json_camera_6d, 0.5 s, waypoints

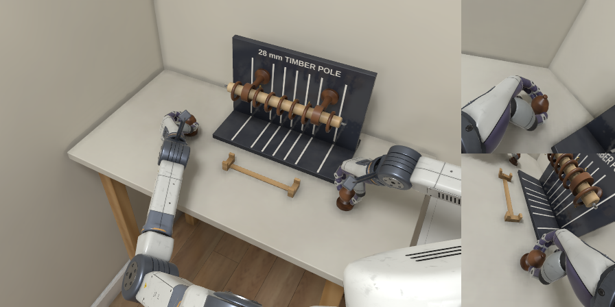R 296 100 1043, 2 70 71, -35 -66 66, 34, tips 15 24 124, 24 73 125, 6 73 124, -10 40 63, -21 39 57. L -125 -96 1253, 50 -21 84, 81 46 -37, 33, tips 16 -25 124, 24 -73 125, 6 -73 125, -10 -40 63, -21 -39 57. Base. Camera 866, -2 -70 -71
{"right": {"position": [0.296, 0.100, 1.043], "rotation": [-0.938, 0.259, -0.231, -0.347, -0.663, 0.663], "gripper": 0.034, "thumb": [0.015, 0.024, 0.124], "index": [0.024, 0.073, 0.125], "middle": [0.006, 0.073, 0.124], "ring": [-0.010, 0.040, 0.063], "little": [-0.021, 0.039, 0.057]}, "left": {"position": [-0.125, -0.096, 1.253], "rotation": [0.310, -0.863, -0.399, 0.806, 0.462, -0.372], "gripper": 0.033, "thumb": [0.016, -0.025, 0.124], "index": [0.024, -0.073, 0.125], "middle": [0.006, -0.073, 0.125], "ring": [-0.010, -0.040, 0.063], "little": [-0.021, -0.039, 0.057]}, "base": [0.000, 0.000, 0.000]}

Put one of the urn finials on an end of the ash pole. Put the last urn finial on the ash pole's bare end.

{"right": {"position": [0.296, 0.094, 1.037], "rotation": [-0.938, 0.259, -0.231, -0.347, -0.663, 0.663], "gripper": 0.019, "thumb": [0.017, 0.049, 0.117], "index": [0.022, 0.058, 0.122], "middle": [0.006, 0.059, 0.121], "ring": [-0.010, 0.041, 0.058], "little": [-0.021, 0.040, 0.053]}, "left": {"position": [-0.125, -0.103, 1.246], "rotation": [0.310, -0.862, -0.400, 0.806, 0.462, -0.371], "gripper": 0.019, "thumb": [0.017, -0.045, 0.118], "index": [0.022, -0.061, 0.122], "middle": [0.006, -0.061, 0.121], "ring": [-0.010, -0.041, 0.058], "little": [-0.021, -0.040, 0.053]}, "base": [0.000, 0.000, 0.000]}
